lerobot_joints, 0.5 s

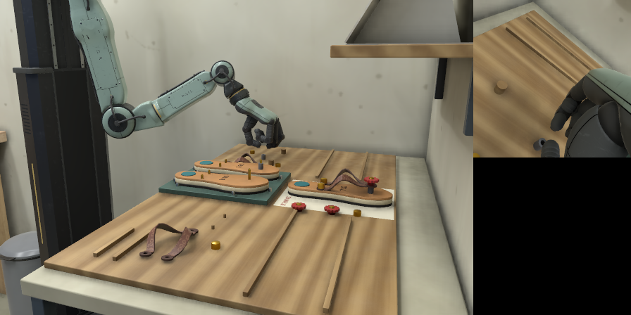R joints -45 4 116 -15 -86 21, 459 327 46, 1 0 -100, 94 35 0, 6, tips 23 38 128, 24 74 131, 8 52 89, -13 48 80. Torso joints 667. Base. Camera 1212 -689 343, -63 74 -25, 76 65 0
{"j1.pos": -44.7, "j2.pos": 3.8, "j3.pos": 116.2, "j4.pos": -14.8, "j5.pos": -85.6, "j6.pos": 21.0, "grip.pos": 5, "thumb_x.pos": 22.5, "thumb_y.pos": 38.3, "thumb_z.pos": 128.4, "index_x.pos": 23.8, "index_y.pos": 74.2, "index_z.pos": 130.9, "middle_x.pos": 8.1, "middle_y.pos": 52.2, "middle_z.pos": 89.4, "ring_x.pos": -13.4, "ring_y.pos": 48.5, "ring_z.pos": 79.9, "t1.pos": 666.8, "forward.pos": 0.0, "left.pos": 0.0, "turn_left.pos": 0.0}

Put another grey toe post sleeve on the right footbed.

{"j1.pos": -44.4, "j2.pos": 2.9, "j3.pos": 114.3, "j4.pos": -14.1, "j5.pos": -82.8, "j6.pos": 21.7, "grip.pos": 5, "thumb_x.pos": 22.6, "thumb_y.pos": 38.4, "thumb_z.pos": 128.5, "index_x.pos": 23.8, "index_y.pos": 74.0, "index_z.pos": 130.8, "middle_x.pos": 8.0, "middle_y.pos": 52.8, "middle_z.pos": 89.0, "ring_x.pos": -13.3, "ring_y.pos": 47.9, "ring_z.pos": 79.3, "t1.pos": 666.8, "forward.pos": 0.0, "left.pos": 0.0, "turn_left.pos": 0.0}
